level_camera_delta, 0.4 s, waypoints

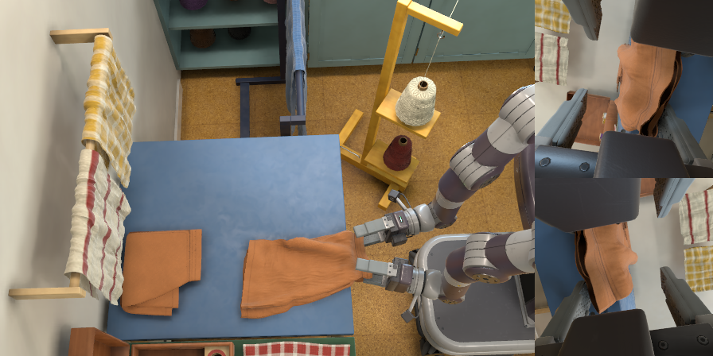R 161 1435 463, -96 0 -27, 0 -100 0, 86. L 159 1430 377, -98 -1 21, -1 100 0, 86. Base. Camera 2246, -4 91 40, 100 5 0

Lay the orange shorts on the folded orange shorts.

R500502500500500500493 L500503500500500500493 B500500500
